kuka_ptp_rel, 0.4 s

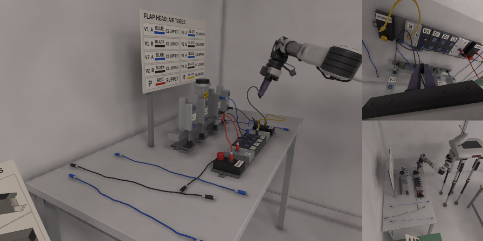R joints -56 103 78 112 94 94 95, 751 20 1095, 32 16 -93, -48 88 -1, 11. Torso joints 686. Base. Camera 469 1195 1300, 50 -82 -28, -85 -52 1

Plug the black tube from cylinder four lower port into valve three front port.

PTP_REL {A1 -14.01, A2 -5.34, A3 0.29, A4 10.79, A5 11.64, A6 -10.11, A7 14.86}
GRIP(0.1)
